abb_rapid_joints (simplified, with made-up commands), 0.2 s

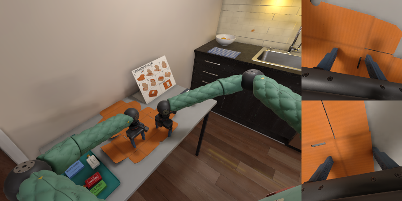R joints 86 27 -106 99 82 -72 -38, 750 -11 13, 2 1 -100, -93 -37 -2, 98. L joints 82 43 -100 102 -89 77 -100, 729 174 23, -16 -7 -98, -38 93 0, 70. Torso joints 671. Base. Camera 130 330 816, 73 -31 -61, -41 -91 -4
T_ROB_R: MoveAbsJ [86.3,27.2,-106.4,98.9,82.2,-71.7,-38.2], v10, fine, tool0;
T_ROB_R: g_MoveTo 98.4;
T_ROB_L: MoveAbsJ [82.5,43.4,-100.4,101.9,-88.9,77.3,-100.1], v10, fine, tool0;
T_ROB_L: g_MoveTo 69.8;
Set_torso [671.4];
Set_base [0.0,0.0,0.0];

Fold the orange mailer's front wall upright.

T_ROB_R: MoveAbsJ [85.4,25.5,-106.4,95.3,86.3,-74.2,-41.2], v80, fine, tool0;
T_ROB_R: g_MoveTo 90.5;
T_ROB_L: MoveAbsJ [82.5,43.3,-100.4,101.7,-88.8,77.4,-100.3], v20, fine, tool0;
Set_torso [669.8];
Set_base [0.2,0.1,0.0];
